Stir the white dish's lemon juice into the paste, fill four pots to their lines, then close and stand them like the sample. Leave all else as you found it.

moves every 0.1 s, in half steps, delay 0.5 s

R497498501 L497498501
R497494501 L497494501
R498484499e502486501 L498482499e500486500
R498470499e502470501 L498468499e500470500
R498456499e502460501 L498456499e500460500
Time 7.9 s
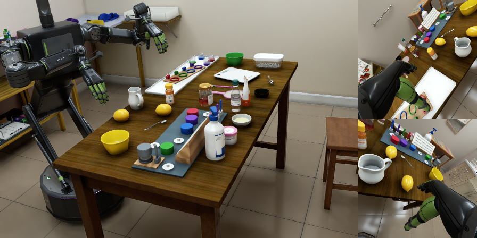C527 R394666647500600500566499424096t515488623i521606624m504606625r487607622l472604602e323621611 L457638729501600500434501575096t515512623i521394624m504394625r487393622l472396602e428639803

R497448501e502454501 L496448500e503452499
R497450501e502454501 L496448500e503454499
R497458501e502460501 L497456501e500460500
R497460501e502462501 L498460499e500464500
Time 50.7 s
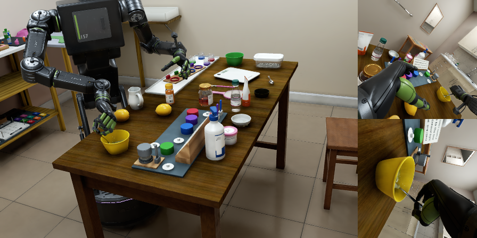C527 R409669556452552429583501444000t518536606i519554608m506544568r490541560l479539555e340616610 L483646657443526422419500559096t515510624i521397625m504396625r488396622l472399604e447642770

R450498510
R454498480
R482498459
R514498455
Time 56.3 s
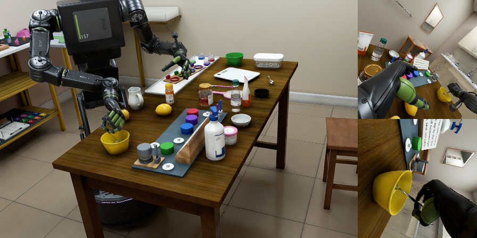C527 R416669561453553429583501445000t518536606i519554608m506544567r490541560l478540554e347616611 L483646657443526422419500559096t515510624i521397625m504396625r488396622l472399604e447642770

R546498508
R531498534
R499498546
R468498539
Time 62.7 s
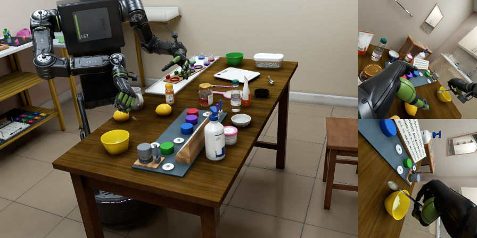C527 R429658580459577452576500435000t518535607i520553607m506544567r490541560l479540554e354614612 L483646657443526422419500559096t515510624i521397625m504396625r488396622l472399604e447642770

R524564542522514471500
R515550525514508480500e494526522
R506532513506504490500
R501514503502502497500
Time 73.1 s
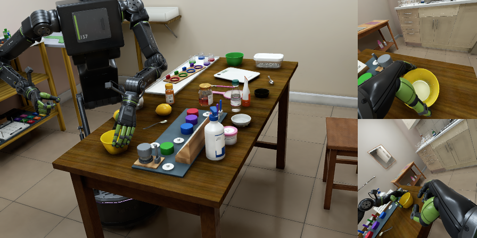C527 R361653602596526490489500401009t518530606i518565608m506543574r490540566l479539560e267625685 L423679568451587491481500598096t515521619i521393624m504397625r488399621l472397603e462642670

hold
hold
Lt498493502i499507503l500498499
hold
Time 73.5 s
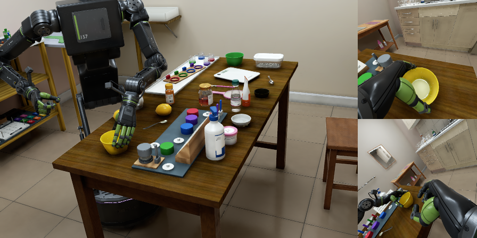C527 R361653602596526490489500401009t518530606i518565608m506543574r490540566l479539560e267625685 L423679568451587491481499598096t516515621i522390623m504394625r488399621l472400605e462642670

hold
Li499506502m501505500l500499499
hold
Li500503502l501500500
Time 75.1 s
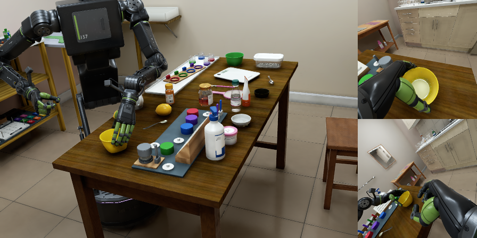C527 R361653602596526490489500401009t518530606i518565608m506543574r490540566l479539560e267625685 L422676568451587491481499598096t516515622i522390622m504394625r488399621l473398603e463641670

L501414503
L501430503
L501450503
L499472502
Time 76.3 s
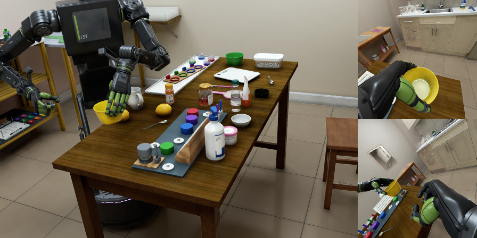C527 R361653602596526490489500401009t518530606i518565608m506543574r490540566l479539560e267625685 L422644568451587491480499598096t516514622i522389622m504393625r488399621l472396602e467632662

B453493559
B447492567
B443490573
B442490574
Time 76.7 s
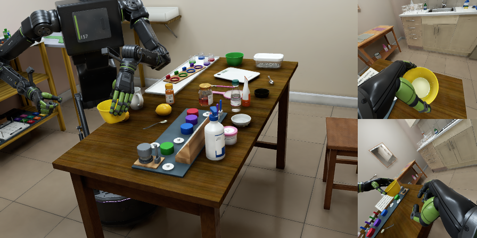C527 R363653604596527494493500400009t518530606i518565608m506543574r490540566l479539560e266625685 L426645572452587489477499597096t516514622i522389622m504393625r488399621l472396602e467632667

B443490573
B447491567
B452492560
B461494550
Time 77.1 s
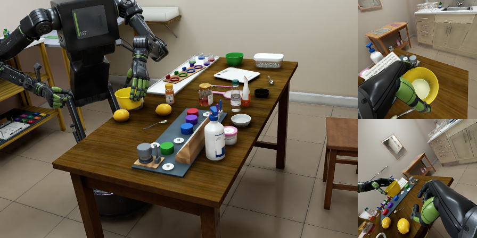C527 R372653622596526511512500401009t518530606i518565608m506543574r490540566l479539560e263625683 L440644602455587480459500591096t516514622i522389622m504393625r488399621l472396602e463632699

B471496538
B482498523
hold
L505502499
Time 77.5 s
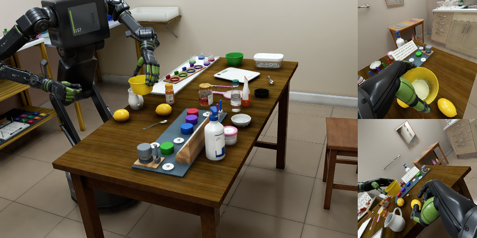C527 R378653640592526529530500405009t518530606i518565608m506543574r490540566l479539560e259625679 L448644633459587472443500582096t516514622i522389622m504393625r488399621l472396602e451632738

hold
hold
hold
hold
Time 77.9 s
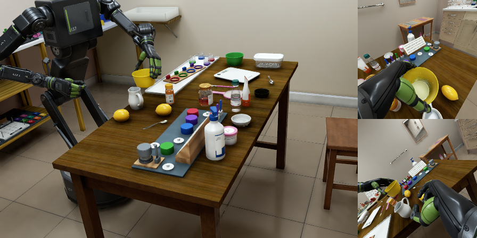C527 R379653652588526540541500409009t518530606i518565608m506543574r490540566l479539560e257625676 L450644654463587467433500574096t516514622i522389622m504393625r488399621l472396602e440632758

hold
hold
hold
hold
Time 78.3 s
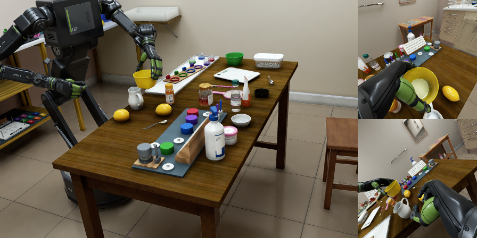C527 R380653651588526540541500409009t518530606i518565608m506543574r490540566l479539560e257625676 L451645653463587467433499575096t516514622i522389622m504393625r488399621l472396602e441632757

L502492520500498500500e513498517
L505486542e519500534
L510478566501496498500e521506551
L512472583502494497500
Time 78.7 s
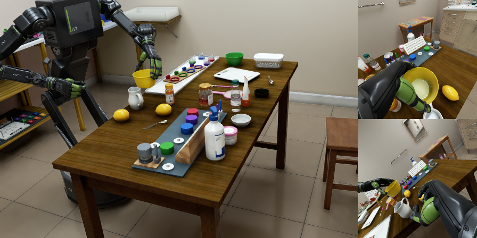C527 R380653652588526540541500409009t518530606i518565608m506543574r490540566l479539560e257625676 L450644653463587467433499575096t516514622i522389622m504393625r488399621l472396602e441632758

L514470596504494498500
L516468604503494499500
L517466607503494499500
L517466607504494498500
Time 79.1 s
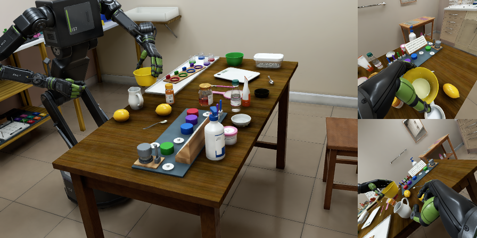C527 R380653652588526540541500409009t518530606i518565608m506543574r490540566l479539560e257625676 L451643659463587467433500574096t516514622i522389622m504393625r488399621l472396602e443632761

L517468607504492498500
L517470607504492498500
L518476608504492498500
L521484607505490499500
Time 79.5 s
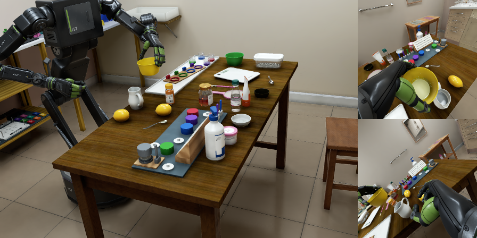C527 R380653652588526540541500409009t518530606i518565608m506543574r490540566l479539560e257625676 L454637679467588467429500570096t516514622i522389622m504393625r488399621l472396602e447634776

L526494607506488497500
L527500608506486497500
L528504607506486497500
L528506607506486497500
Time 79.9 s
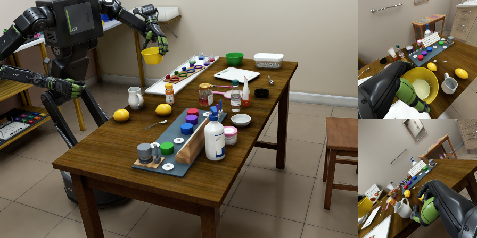C527 R380653652588526540541500409009t518530606i518565608m506543574r490540566l479539560e257625676 L458630701471590467425500566096t516514622i522389622m504393625r488399621l472396602e450632794

L527506606506486497500
L527506606507486495500e450466594
L529506602507486495500e443488571
L531506601509484496500e439510550
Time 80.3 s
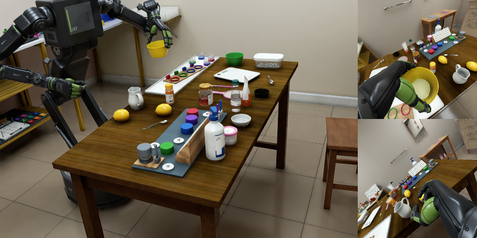C527 R380653652588526540541500409009t518530606i518565608m506543574r490540566l479539560e257625676 L463630722476591468419500559096t516514622i522389622m504393625r488399621l472396602e448628816

L536506602511482497500
L536508602511480497500
L539508601511478497500
L541508600511478497500
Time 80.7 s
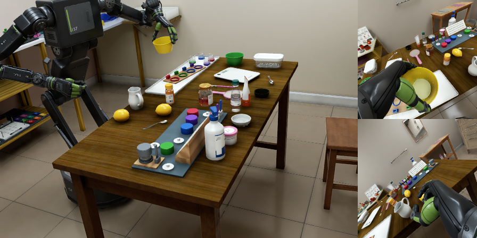C527 R380653652588526540541500409009t518530606i518565608m506543574r490540566l479539560e257625676 L470632747483594470413500549096t516514622i522389622m504393625r488399621l472396602e439621838

L541510600513478498500
L541510600513476498500
L542510598514476496500
L542512598514478496500
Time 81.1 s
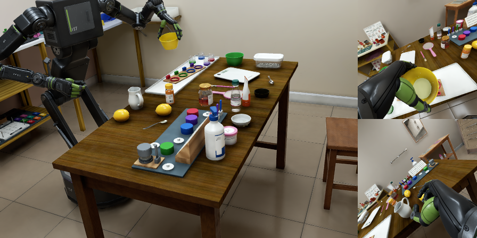C527 R380653652588526540541500409009t518530606i518565608m506543574r490540566l479539560e257625676 L477633769489596474407499537096t516514622i522389622m504393625r488399621l472396602e426624847

L543516594514476499500
L545524591514474499500
L547532587516472500500
L546538584515472502500e499490509
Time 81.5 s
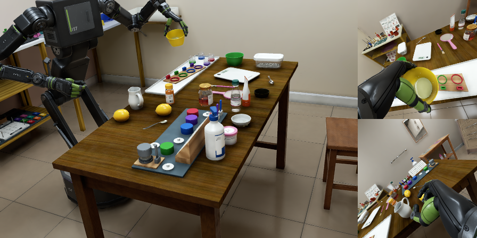C527 R380653652588526540541500409009t518530606i518565608m506543574r490540566l479539560e257625676 L487635791495598481402499521096t516514622i522389622m504393625r488399621l472396602e418627850

L549542584515472502500e507486508
L549544584517472503500
L549544584517470503500
L548542581518470501500
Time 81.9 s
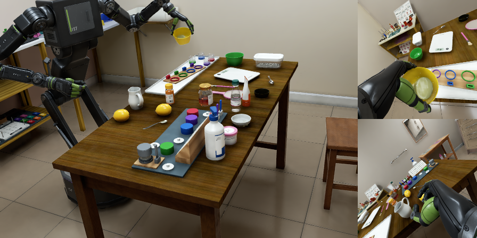C527 R380653652588526540541500409009t518530606i518565608m506543574r490540566l479539560e257625676 L496640812499599490400499502096t516514622i522389622m504393625r488399621l472396602e415627851

L549544579516472500500
L546544573515474502500
L537544560513478501500
L528542544510484499500e520490493
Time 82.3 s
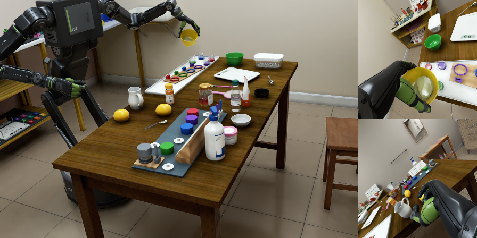C527 R380653652588526540541500409009t518530606i518565608m506543574r490540566l479539560e257625676 L506649831497600501402497481096t516514622i522389622m504393625r488399621l472396602e416625852

L516534523505490499500
L507522508
L500512500
L499504497
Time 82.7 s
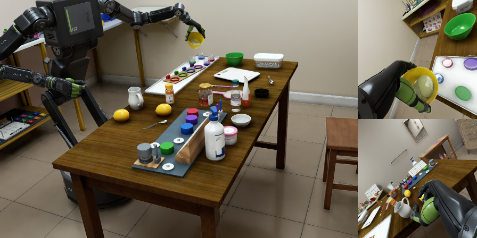C527 R380653652588526540541500409009t518530606i518565608m506543574r490540566l479539560e257625676 L516659849494599510408498461096t516514622i522389622m504393625r488399621l472396602e422622851

hold
hold
hold
hold
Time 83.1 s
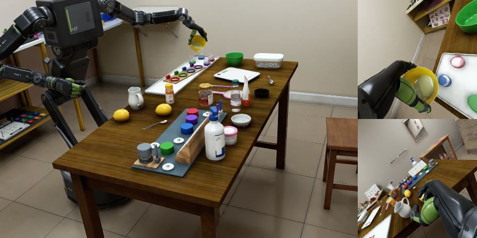C527 R380653652588526540541500409009t518530606i518565608m506543574r490540566l479539560e257625676 L519666854493599513410500456096t516514622i522389622m504393625r488399621l472396602e425621850

hold
L499496495
L500496493
hold
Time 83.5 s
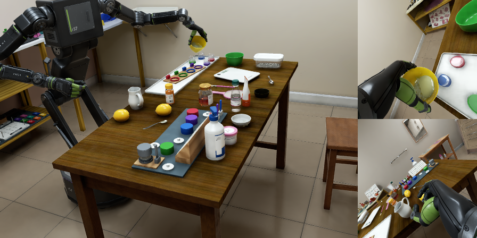C527 R380653652588526540541500409009t518530606i518565608m506543574r490540566l479539560e257625676 L519667854493599513410500456096t516514622i522389622m504393625r488399621l472396602e425622850

hold
hold
hold
hold
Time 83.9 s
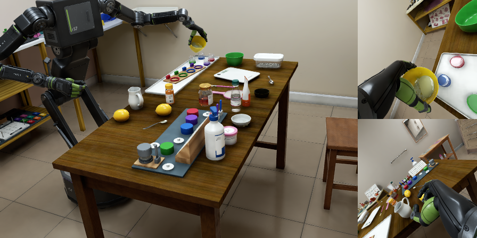C527 R380653652588526540541500409009t518530606i518565608m506543574r490540566l479539560e257625676 L519667854493599513410500456096t516514622i522389622m504393625r488399621l472396602e425622850

hold
hold
hold
hold
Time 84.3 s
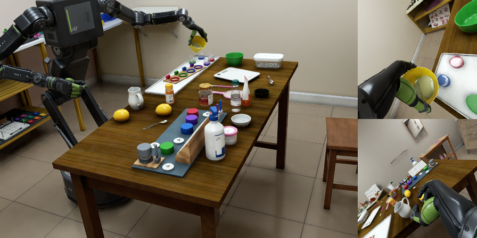C527 R380653652588526540541500409009t518530606i518565608m506543574r490540566l479539560e257625676 L519667853493599513410500456096t516514622i522389622m504393625r488399621l472396602e425622849

hold
L499498497505500503500
L500498496509500505500
L501498491513500505500
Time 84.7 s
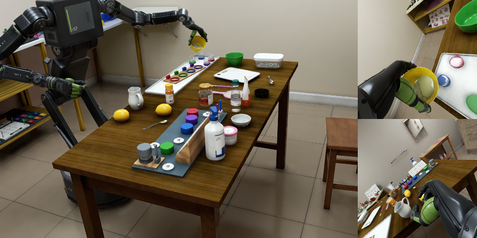C527 R380653652588526540541500409009t518530606i518565608m506543574r490540566l479539560e257625676 L519667853493599513410500456096t516514622i522389622m504393625r488399621l472396602e425622849

L502498489515500506500
L502498489517500507500
L501498491515500506500
L500498493512500507500
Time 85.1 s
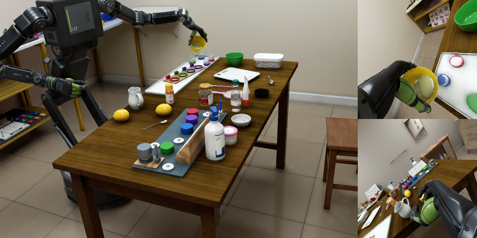C527 R380653652588526540541500409009t518530606i518565608m506543574r490540566l479539560e257625676 L519667853492598515410499456096t516514622i522389622m504393625r488399621l472396602e425622849

L500498496509500505500
hold
L499498497502500501500
hold
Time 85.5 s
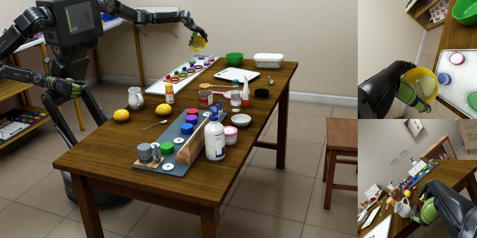C527 R380653652588526540541500409009t518530606i518565608m506543574r490540566l479539560e257625676 L520667852487596526410500456096t516514622i522389622m504393625r488399621l472396602e429619848

hold
hold
hold
hold
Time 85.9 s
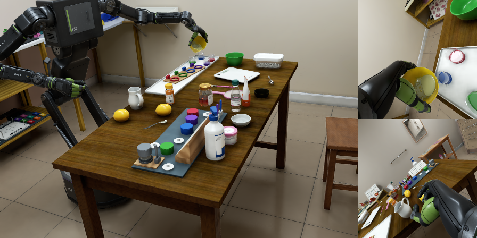C527 R380653652588526540541500409009t518530606i518565608m506543574r490540566l479539560e257625676 L520667852485594531410500456096t516514622i522389622m504393625r488399621l472396602e431618847

hold
hold
hold
hold
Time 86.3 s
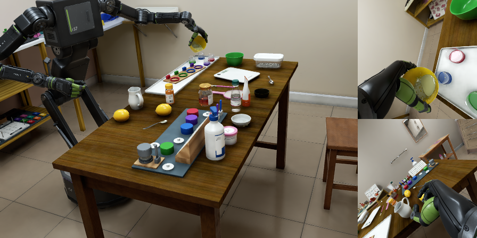C527 R380653652588526540541500409009t518530606i518565608m506543574r490540566l479539560e257625676 L520667852484594531410500456096t516514622i522389622m504393625r488399621l472396602e431618847

hold
hold
hold
hold
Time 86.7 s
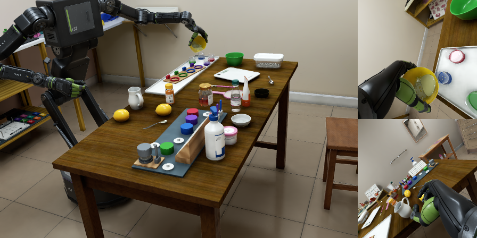C527 R380653652588526540541500409009t518530606i518565608m506543574r490540566l479539560e257625676 L520667852484594531410500456096t516514622i522389622m504393625r488399621l472396602e431618847

L499498497504500500500
L500498496506500501500
L501496494507500504500
L501498494507500504500
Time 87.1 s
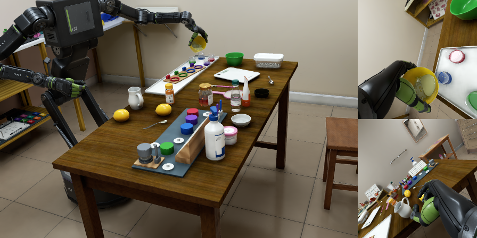C527 R380653652588526540541500409009t518530606i518565608m506543574r490540566l479539560e257625676 L520667852484594531410500456096t516514622i522389622m504393625r488399621l472396602e431618847

L502500492511500504500
L502498489515500506500
L502496492510500506500
L501496494507500504500
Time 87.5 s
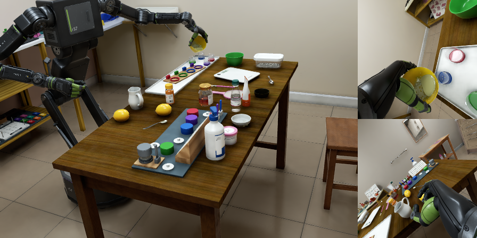C527 R380653652588526540541500409009t518530606i518565608m506543574r490540566l479539560e257625676 L520667851484593533410500456096t516514622i522389622m504393625r488399621l472396602e432618847

hold
hold
hold
hold
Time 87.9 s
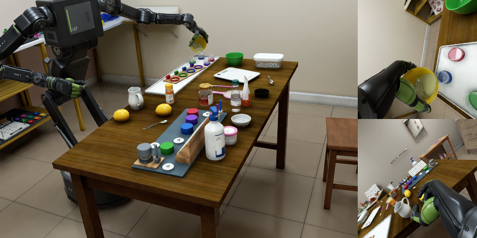C527 R380653652588526540541500409009t518530606i518565608m506543574r490540566l479539560e257625676 L520668850480589541410500456096t516514622i522389622m504393625r488399621l472396602e435618845

hold
L498496499498500499500
L496498502493500496500
L496498507488500493500e486494517
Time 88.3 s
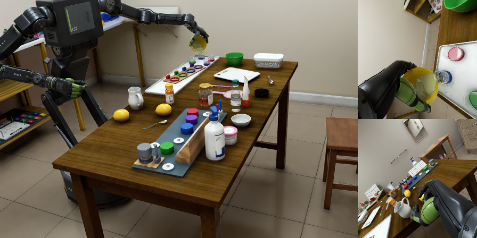C527 R380653652588526540541500409009t518530606i518565608m506543574r490540566l479539560e257625676 L520667850479588543410500456096t516514622i522389622m504393625r488399621l472396602e436618843

L495498509480500491500e475496523
L494496510476500489500
L491496511482500492500
L490496513488500493500
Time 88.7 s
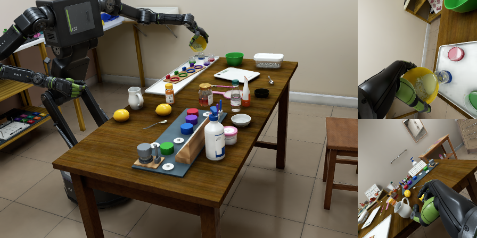C527 R380653652588526540541500409009t518530606i518565608m506543574r490540566l479539560e257625676 L520668850479588542410500456096t516514622i522389622m504393625r488399621l472396602e436618844

L492496509493500496500
hold
L500496500
L500498500500500500500
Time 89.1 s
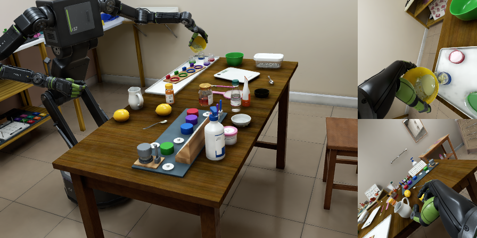C527 R380653652588526540541500409009t518530606i518565608m506543574r490540566l479539560e257625676 L520668852486595528410500456096t516514622i522389622m504393625r488399621l472396602e431617848

hold
hold
hold
hold
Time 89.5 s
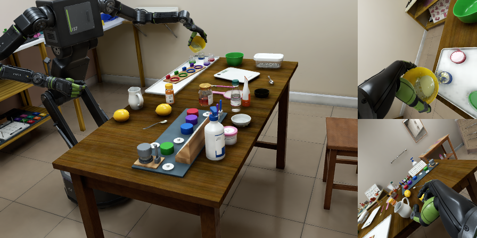C527 R380653652588526540541500409009t518530606i518565608m506543574r490540566l479539560e257625676 L519668854488596524410500456096t516514622i522389622m504393625r488399621l472396602e428619850

hold
hold
hold
hold
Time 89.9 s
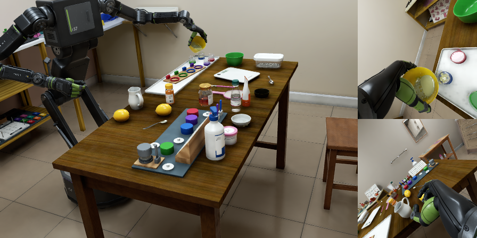C527 R380653652588526540541500409009t518530606i518565608m506543574r490540566l479539560e257625676 L519668854488596524410500456096t516514622i522389622m504393625r488399621l472396602e428619850

hold
L501498491508500502500
L504498486517500507500
L507496483518500508500
